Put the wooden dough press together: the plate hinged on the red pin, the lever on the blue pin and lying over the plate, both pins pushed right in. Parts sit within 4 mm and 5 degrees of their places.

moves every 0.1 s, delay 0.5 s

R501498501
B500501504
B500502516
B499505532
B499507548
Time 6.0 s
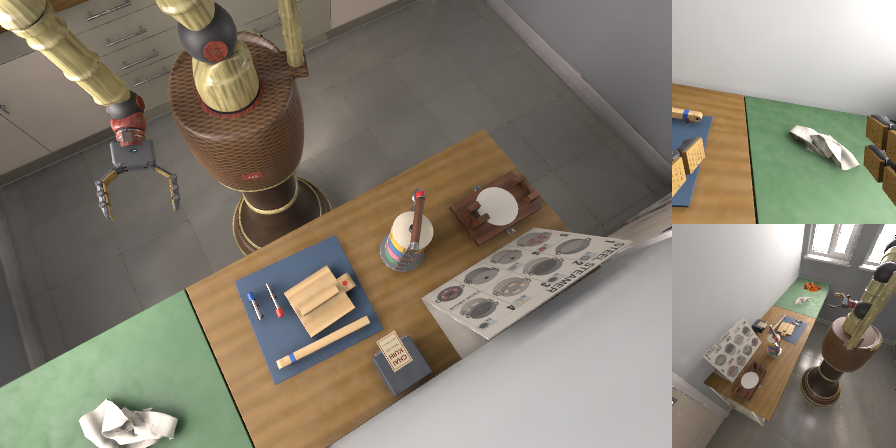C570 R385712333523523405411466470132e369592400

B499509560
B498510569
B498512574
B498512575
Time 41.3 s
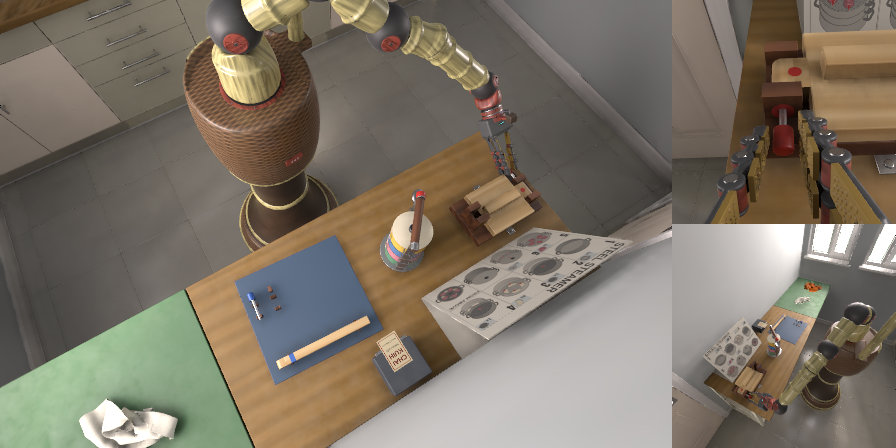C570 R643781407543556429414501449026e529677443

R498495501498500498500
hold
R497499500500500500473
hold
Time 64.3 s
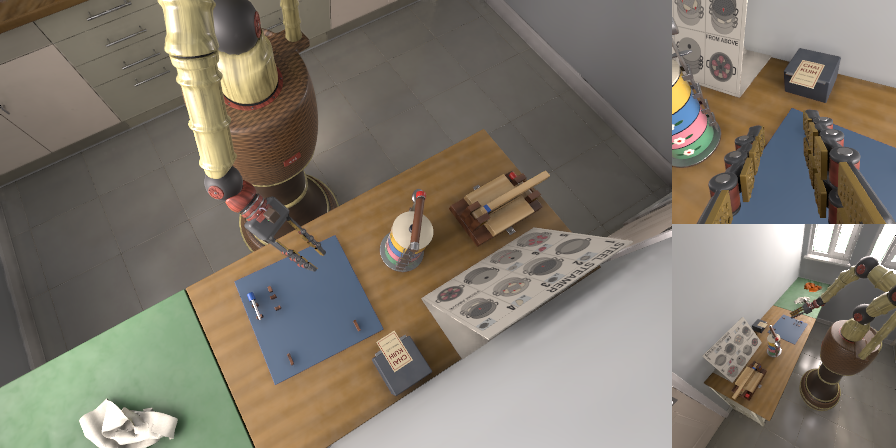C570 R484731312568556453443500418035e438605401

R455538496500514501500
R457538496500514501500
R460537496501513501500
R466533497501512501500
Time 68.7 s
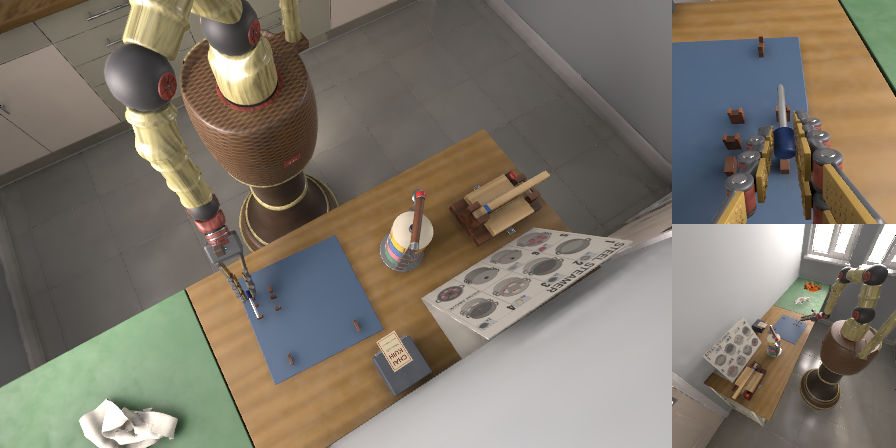C570 R436775298536558427410500456018e416634367

hold
hold
R502498502
hold
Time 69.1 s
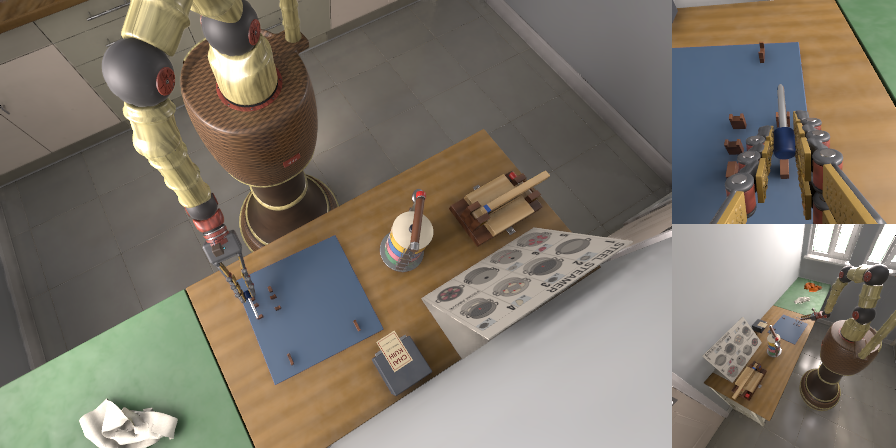C570 R436774298536558427410500456018e416631368

R502499502
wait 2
R507487500500498500500
R515475499501496500500
R523462498502494501500
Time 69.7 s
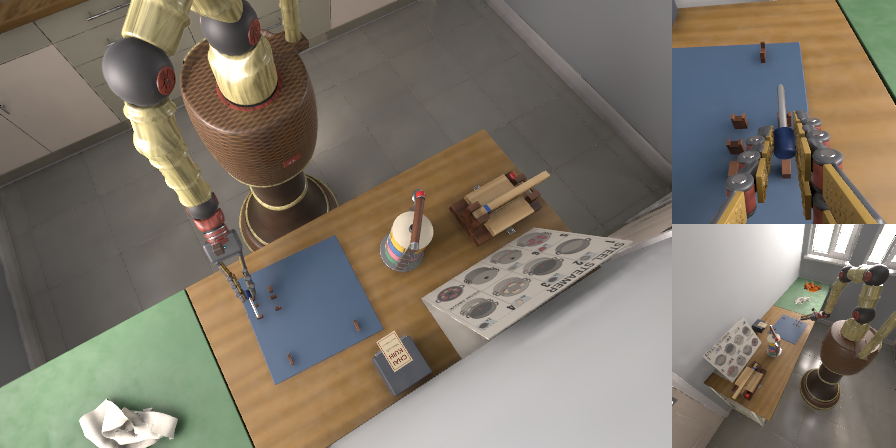C570 R436774298536557427410500456018e417631368

R529457499503493501500
R533452499503492502500
R535452501503492502500
R536451502503493502500
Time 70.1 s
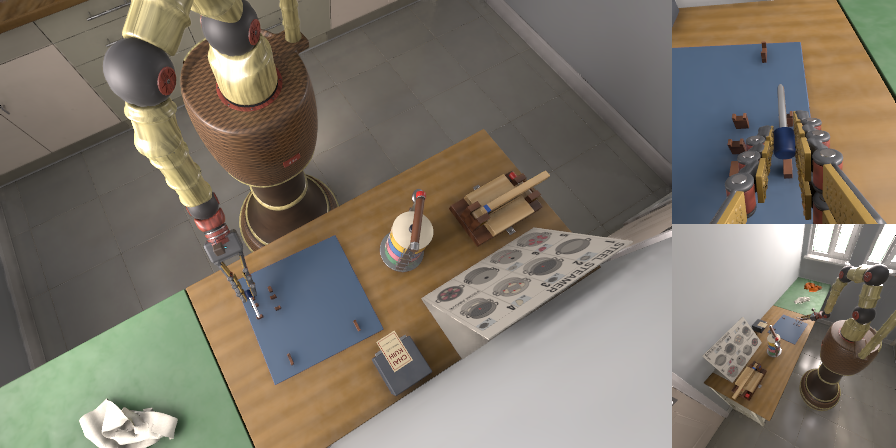C570 R437773298537557427411500455018e417630368

R536452504503494501500
R537453506503494502500
R539455509504495502500
R540456510504496502500
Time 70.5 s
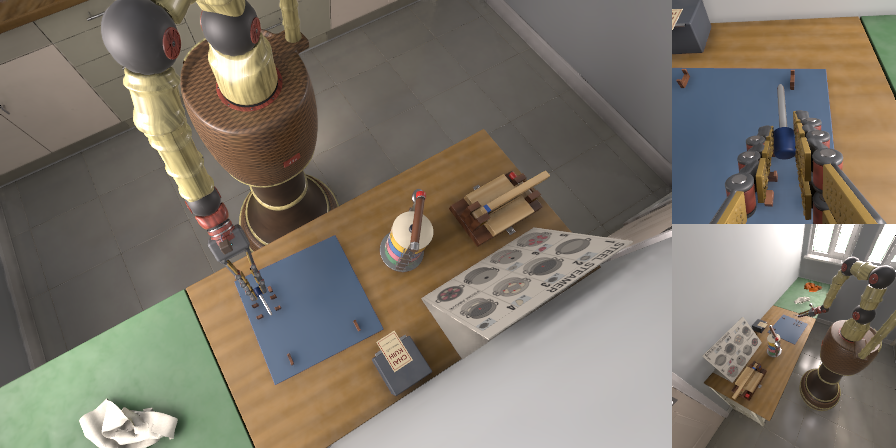C570 R448756297541561432415500448018e425614373

R541457512503496502500
R541458514503497502500
R542460517503497502500
R543462519503498502500
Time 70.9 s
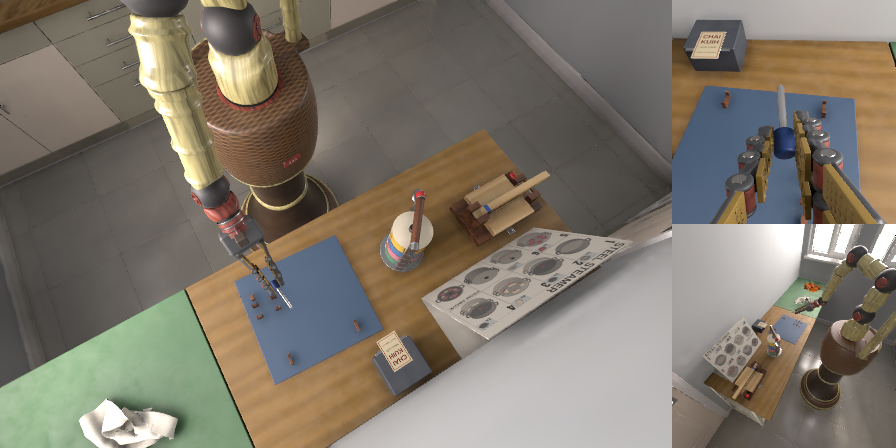C570 R463737299545565439419500441018e435596382

R544464520503499502500
R544467522503499501500
R545470525503499501500
R545474528502500501500
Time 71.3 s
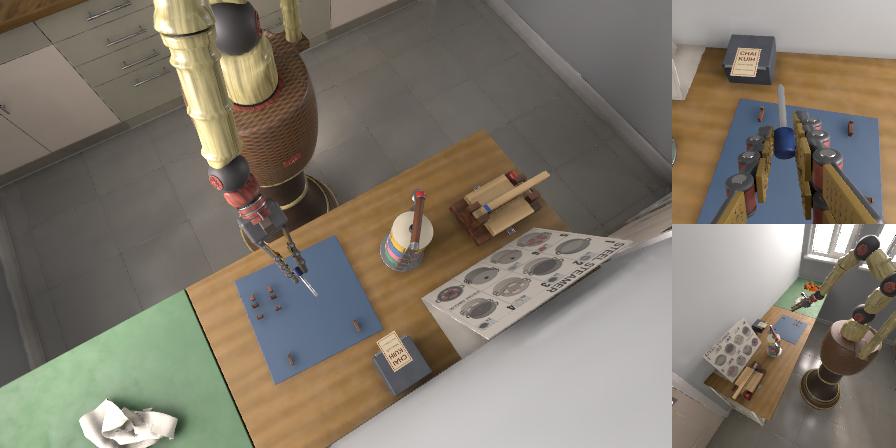C570 R478722302545569443422499438018e443582395

R545476529502501501500
R545480532502501501500
R545484534502501500500
R545490536501502500500
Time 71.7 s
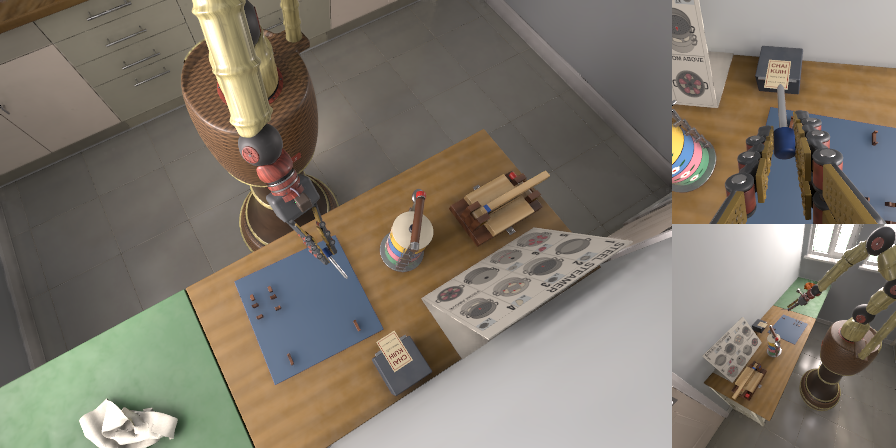C570 R495708310543573447423499437018e448572409

R544494537
R542499539500502499500
R541504539500502499500
R540510539500503499500
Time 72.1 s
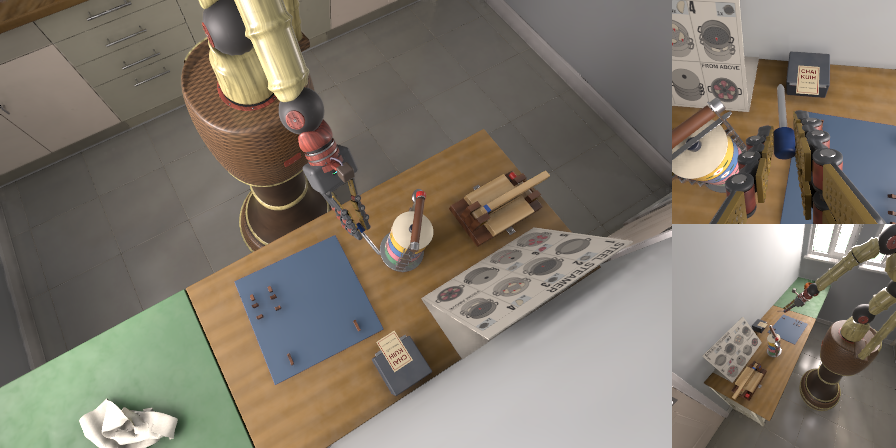C570 R516697323540576449422499438018e448569420

R539514539499503498500
R537519539498502498500e518519496
R535522539498502498500e528511494
R533526537498502497500e537508493
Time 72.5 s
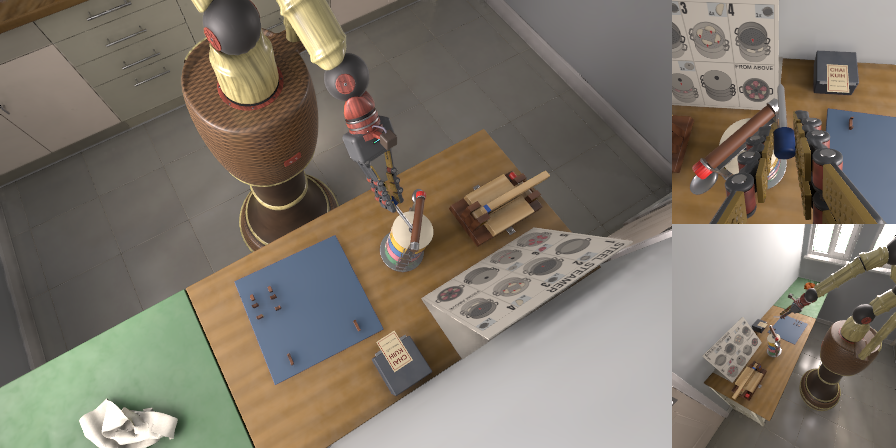C570 R535694339538576448420499440018e444579429

R532531536498503497500e542511496
R530534534497502497500e546514498
R528537532497502497500e549517501
R526539529497502497500e552519503
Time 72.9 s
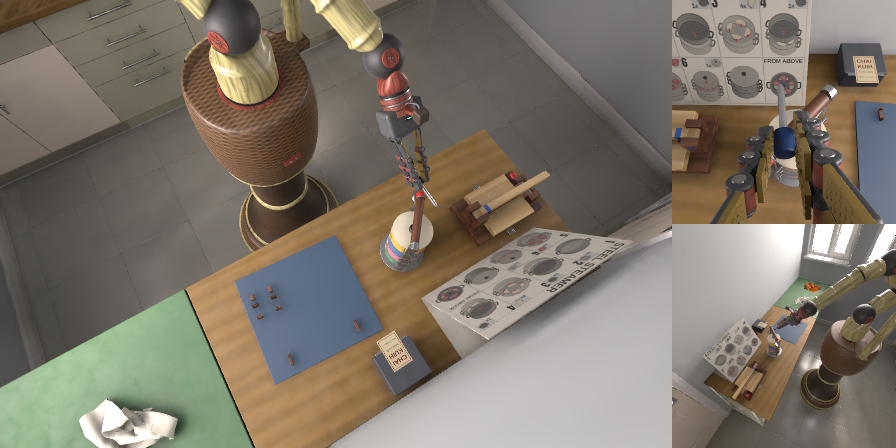C570 R550699353536575445417499444018e447589429

R525542526496502497500e554525505
R524545523496501497500
R522548520496501497500
R521548516496501496500
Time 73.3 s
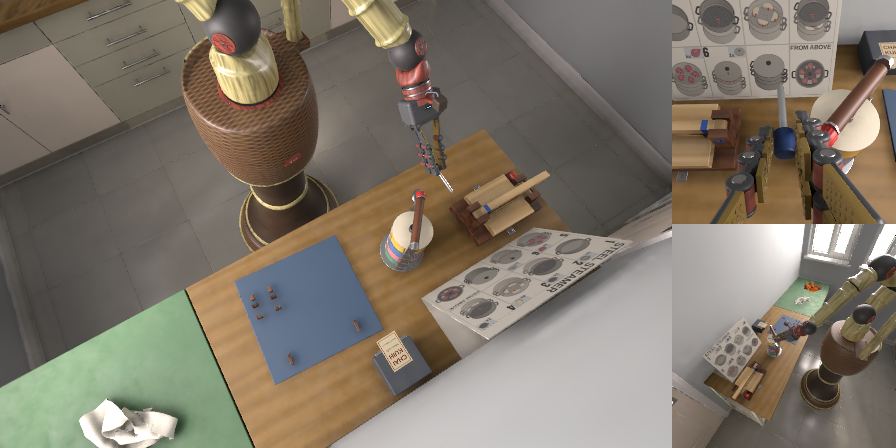C570 R564711369536572441415499448018e464594427

R520549513496500497500
R520550509496500497500
R519549506497500497500
R515544502497500497500e534542504
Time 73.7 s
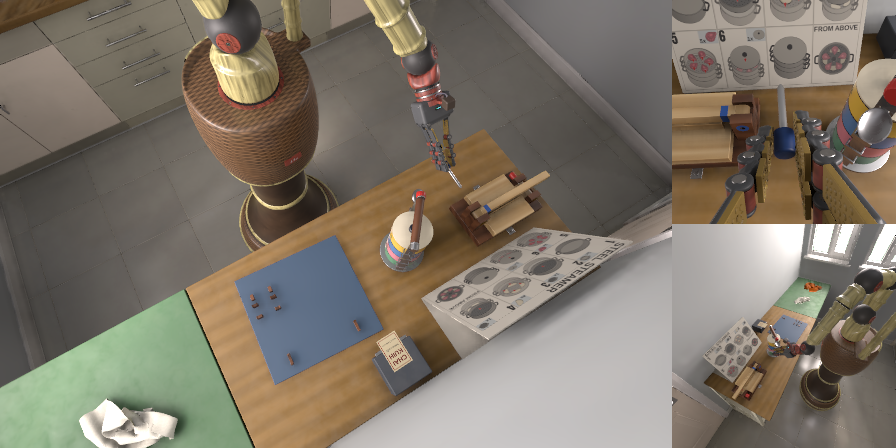C570 R577731382536567435413499451018e485604430

R512536499
R507524498499499499500
R503513497499499499500
R500504498
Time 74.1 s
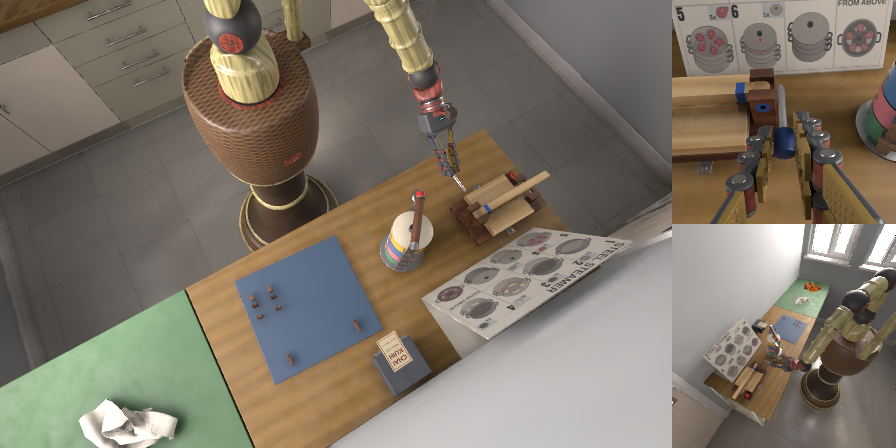C570 R586751388537562430412499453018e500623433

hold
R499499499
hold
hold
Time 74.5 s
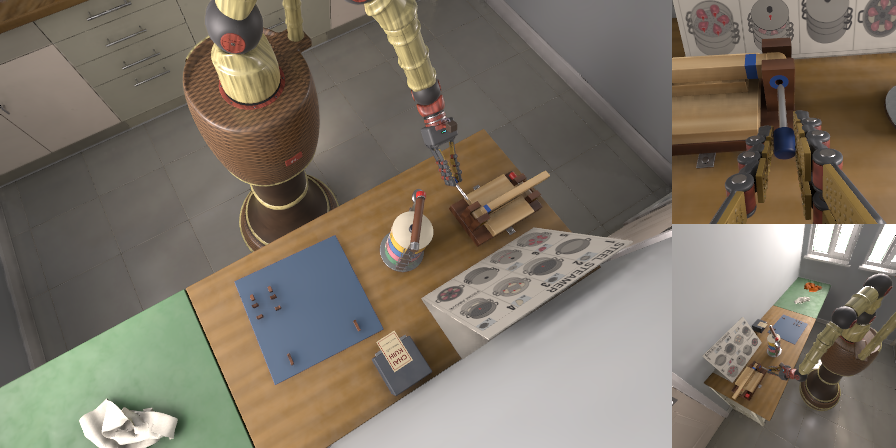C570 R593768388538558428412500453018e510638435

hold
hold
hold
R497498500
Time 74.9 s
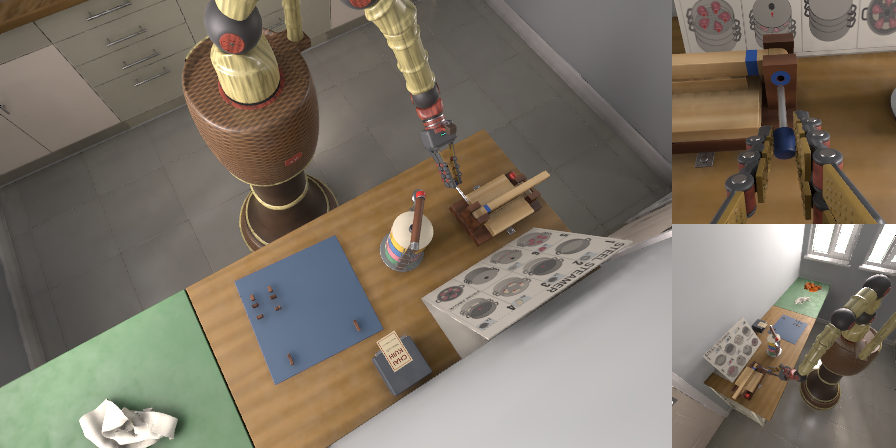C570 R593769388539557428412500452018e511640435

R496498499
hold
hold
hold
R500498499
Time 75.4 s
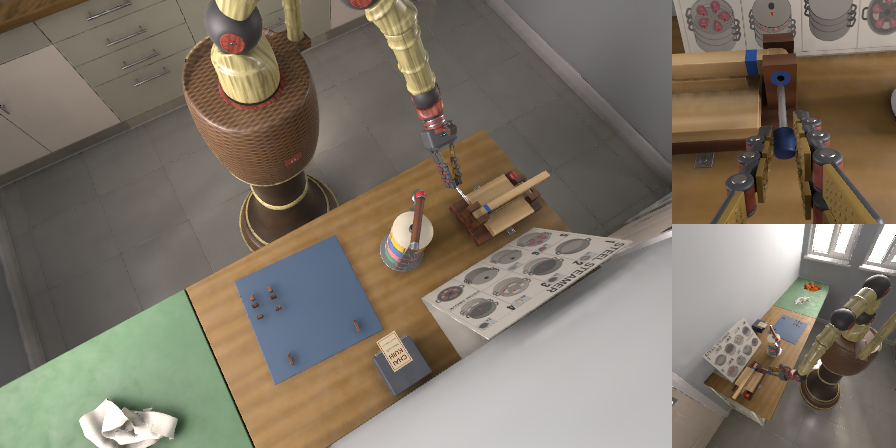C570 R593769388539558428412500452018e511640434

R501499498
R503500496501501499500
R503500494
R504499493
R503499493
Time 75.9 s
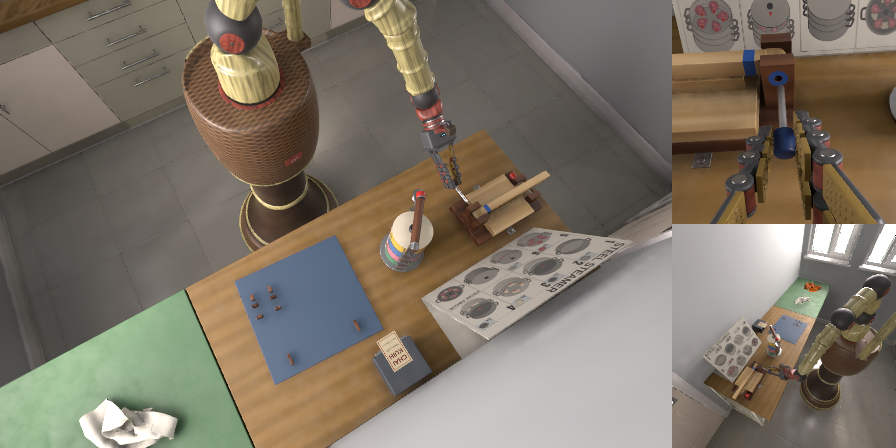C570 R593769387539558428412500452018e510640434

R503498493
R503498492
R504498490
R506498486
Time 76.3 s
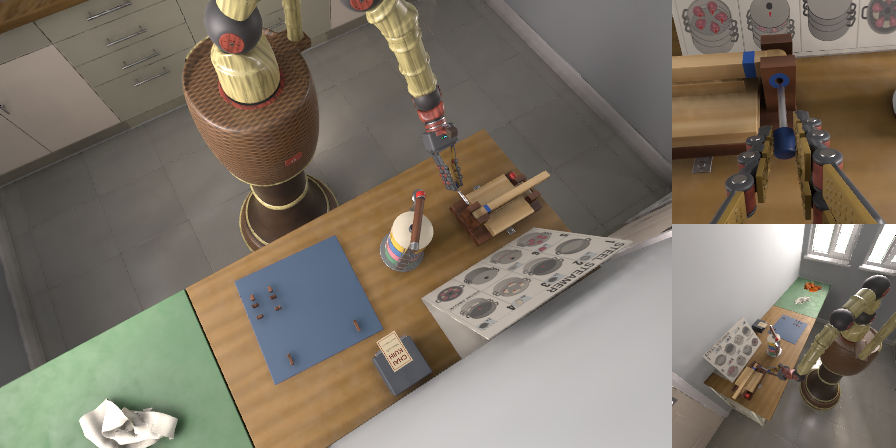C570 R594770386539558428412501453018e511640433

R508498484
R508498483
R508498484
R507498485
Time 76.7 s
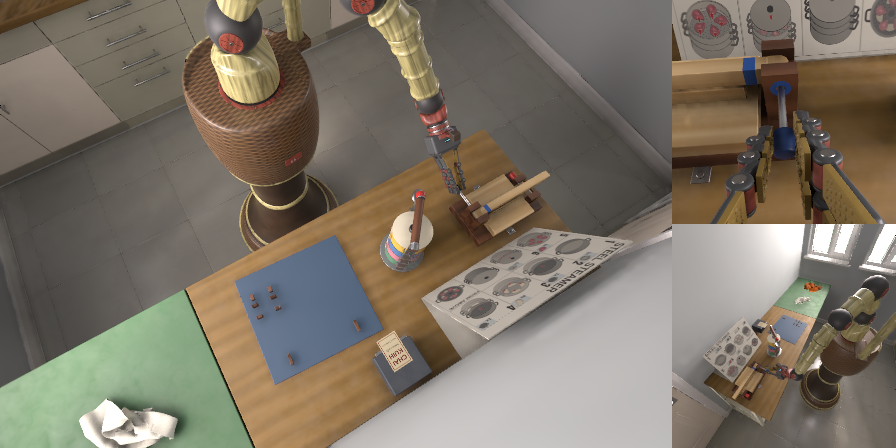C570 R596770383539558428412501453018e512641432

R505498488
R504498491
R502498494
hold
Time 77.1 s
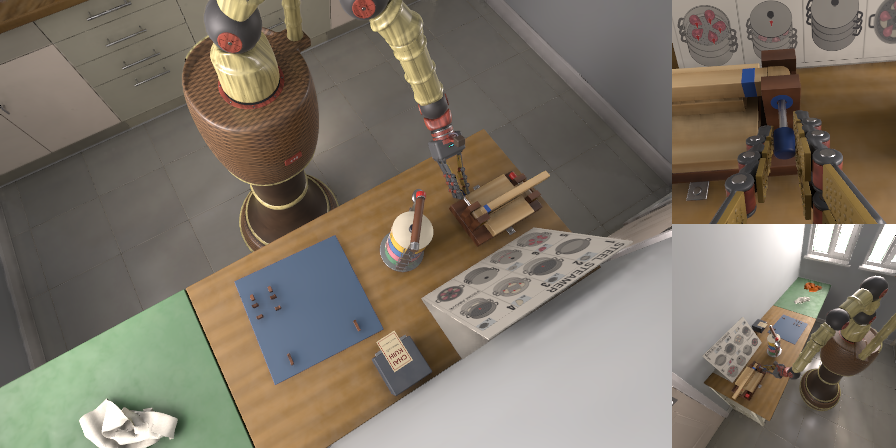C570 R599770378539558428412501453017e513642429

hold
hold
R499498499500500500510
R499498499500500500509
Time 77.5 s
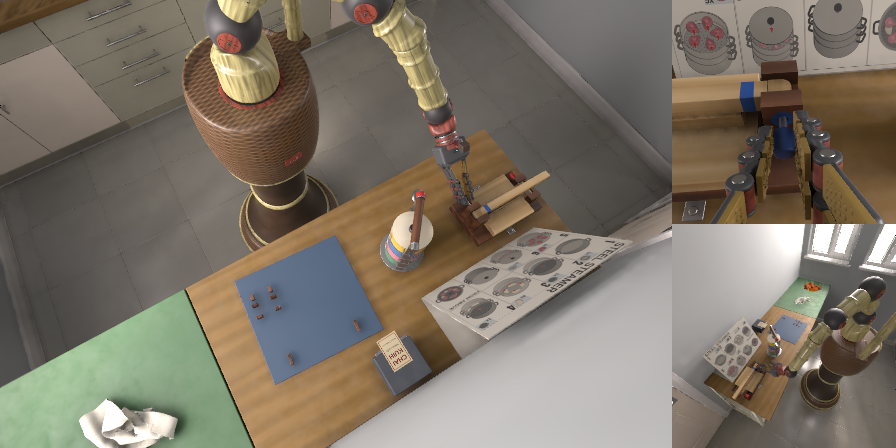C570 R601770374539558429412501453017e514643426

hold
R498498500499500499500
R497498502496500498500
R496497505493499496500
R493495510489499494500
R491493512485498492500e503521514
